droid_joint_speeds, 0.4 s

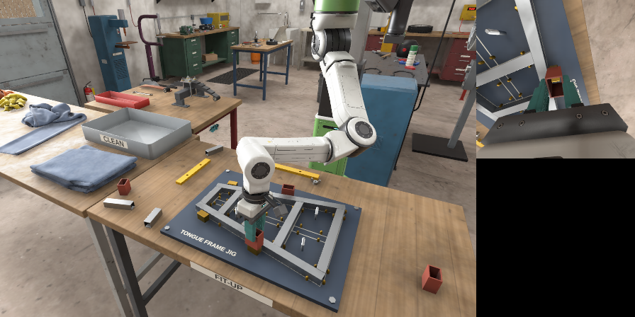R joints -39 53 83 91 128 97 -127, 881 -20 94, 1 1 -100, 98 -19 0, 30. Torso joints 540. Base. Camera 1394 214 658, -76 -42 -50, -48 88 -1

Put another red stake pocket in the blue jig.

[0.00, -0.03, 0.03, -0.04, 0.03, -0.04, 0.01, 0.99, 0.000, 0.000, 0.000, 0.000]
